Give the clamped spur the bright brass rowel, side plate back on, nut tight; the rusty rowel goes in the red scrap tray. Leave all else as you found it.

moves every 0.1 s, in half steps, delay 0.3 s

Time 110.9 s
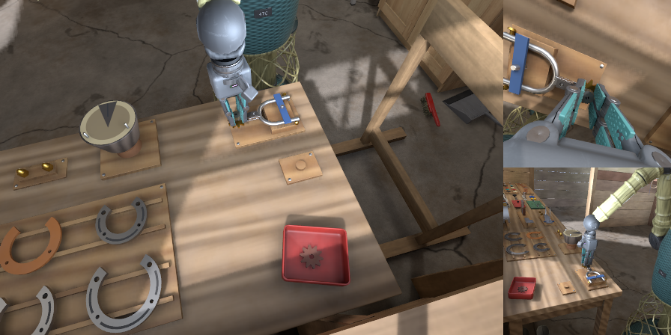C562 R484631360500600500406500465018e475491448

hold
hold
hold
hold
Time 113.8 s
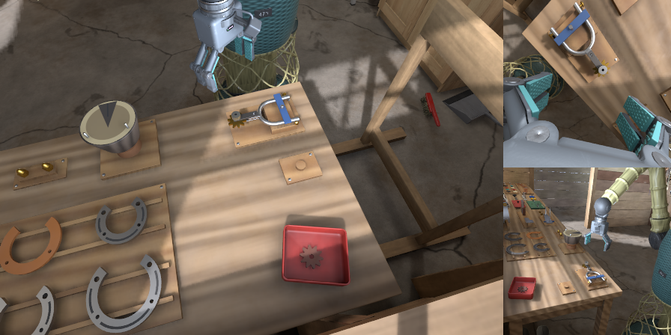C562 R481608373500600500435500424112e423486456

hold
hold
hold
hold
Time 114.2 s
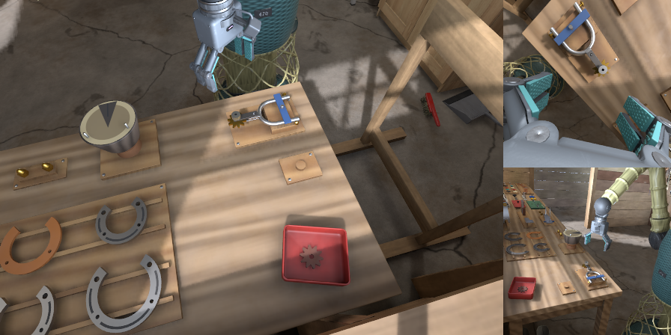C562 R481608373500600500435500424112e423486456

hold
hold
hold
hold
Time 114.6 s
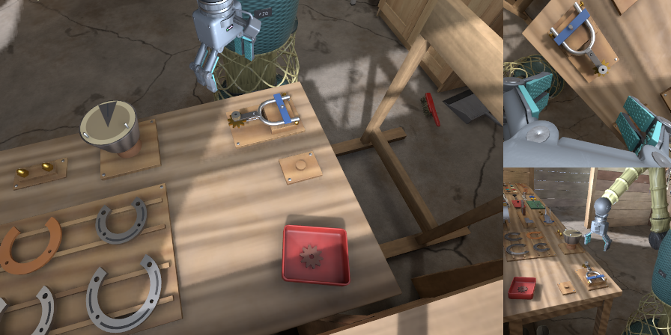C562 R481608372500600500435500424112e423486456

hold
hold
hold
hold
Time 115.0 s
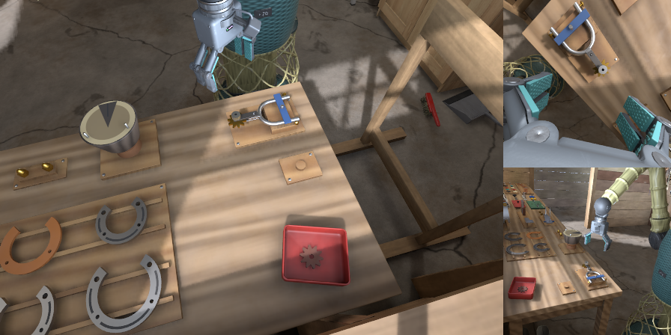C562 R481609372500600500435500424112e423486456

done
